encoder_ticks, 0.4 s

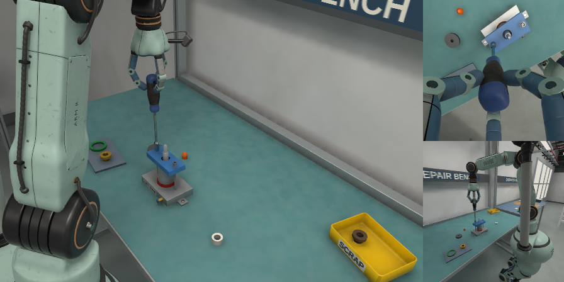R joints -36 3 97 -5 74 -165, 345 238 1175, 0 -1 -100, -92 -39 0, 26, tips 0 -21 145, 18 10 145, -19 11 146. Torso joints 278. Base. Camera -145 -513 1591, 57 61 -55, 74 -67 3
1634,2080,3153,1989,2889,166,26,0,-21,145,18,10,145,-19,11,146,278,0,0,2048

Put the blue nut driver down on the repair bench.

1638,2074,3123,1996,2925,214,11,0,-6,138,-2,0,134,1,-1,134,278,0,0,2048
